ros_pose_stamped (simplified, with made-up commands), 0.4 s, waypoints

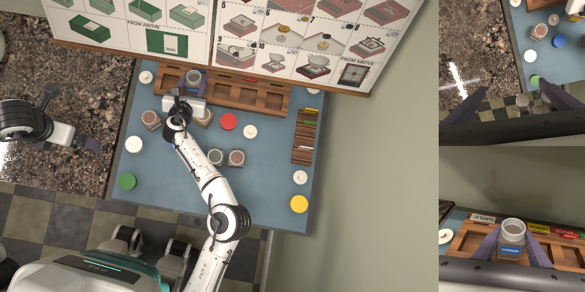R 750 -67 103, 80 4 -60, 8 -100 5, 56. L 441 175 278, 0 0 -100, 0 -100 0, 128. Base. Camera 401 -239 1158, 15 3 -99, 26 -96 1
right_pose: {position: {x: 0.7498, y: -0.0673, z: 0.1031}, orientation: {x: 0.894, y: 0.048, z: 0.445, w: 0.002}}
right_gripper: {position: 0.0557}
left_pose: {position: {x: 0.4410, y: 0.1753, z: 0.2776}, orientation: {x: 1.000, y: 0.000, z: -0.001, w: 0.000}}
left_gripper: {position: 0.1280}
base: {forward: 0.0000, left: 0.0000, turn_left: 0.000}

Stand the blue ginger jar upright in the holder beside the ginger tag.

right_pose: {position: {x: 0.7519, y: -0.0638, z: 0.1033}, orientation: {x: 0.897, y: 0.054, z: 0.438, w: 0.014}}
right_gripper: {position: 0.0458}
left_pose: {position: {x: 0.4395, y: 0.1751, z: 0.2789}, orientation: {x: 1.000, y: 0.000, z: 0.000, w: 0.000}}
base: {forward: -0.0001, left: -0.0001, turn_left: 0.000}
